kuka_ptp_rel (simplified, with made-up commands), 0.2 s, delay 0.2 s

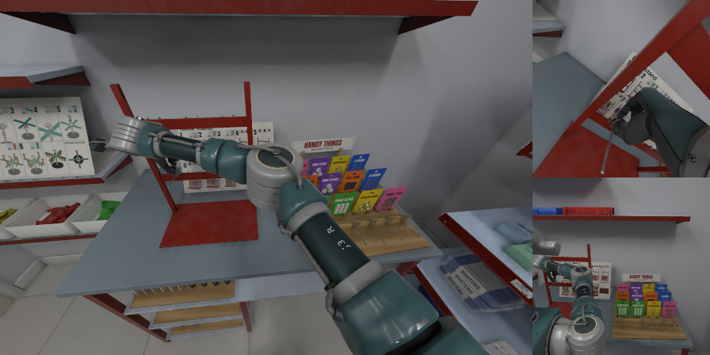R joints 96 -14 -87 52 50 -79 70, 671 220 217, 14 -3 -99, 99 -5 14, 3, tips 15 34 124, 16 59 125, 6 45 63, -10 43 56, -22 42 51. Torso joints 696. Base. Camera 140 -13 569, 77 -12 -63, -16 -99 0

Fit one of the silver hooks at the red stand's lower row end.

PTP_REL {A1 -0.48, A2 0.30, A3 -0.22, A4 0.58, A5 -0.37, A6 0.11, A7 0.45}
GRIP(0.0)
